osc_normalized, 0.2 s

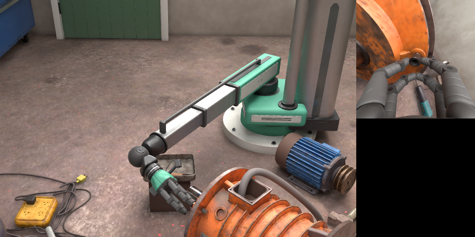R 388 915 270, -70 66 -29, 29 63 72, 18, tips 18 -17 146, 18 17 146, -18 5 143, -18 -5 143. Camera 349 1907 1184, 6 -86 -51, -100 -6 -1

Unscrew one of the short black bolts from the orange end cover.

[0.002, 0.021, 0.039, 0.479, -0.396, 0.178, 1.00, 0.000, 0.010, -0.003, 0.000, -0.011, -0.002, 0.000, -0.006, 0.005, 0.000, 0.010, 0.005]
